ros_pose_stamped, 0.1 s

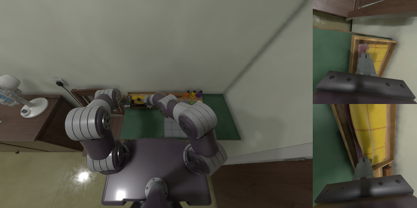R 523 51 42, 45 -1 -89, 89 -1 45, 2. L 524 228 43, 44 0 -90, 90 0 44, 2. Base. Head 0 58. Camera 12 1 847, 53 0 -85, 0 -100 0
right_pose: {position: {x: 0.5232, y: 0.0509, z: 0.0417}, orientation: {x: 0.691, y: 0.686, z: 0.161, w: 0.166}}
right_gripper: {position: 0.0023}
left_pose: {position: {x: 0.5238, y: 0.2281, z: 0.0425}, orientation: {x: 0.688, y: 0.690, z: 0.159, w: 0.160}}
left_gripper: {position: 0.0023}
base: {forward: 0.0000, left: 0.0000, turn_left: 0.000}
head: {pan: 0.002, tilt: 1.010}

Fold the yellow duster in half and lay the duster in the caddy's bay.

right_pose: {position: {x: 0.5227, y: 0.0513, z: 0.0371}, orientation: {x: 0.693, y: 0.687, z: 0.156, w: 0.155}}
right_gripper: {position: 0.0031}
left_pose: {position: {x: 0.5222, y: 0.2288, z: 0.0381}, orientation: {x: 0.690, y: 0.691, z: 0.155, w: 0.151}}
left_gripper: {position: 0.0031}
base: {forward: 0.0001, left: -0.0002, turn_left: 0.000}
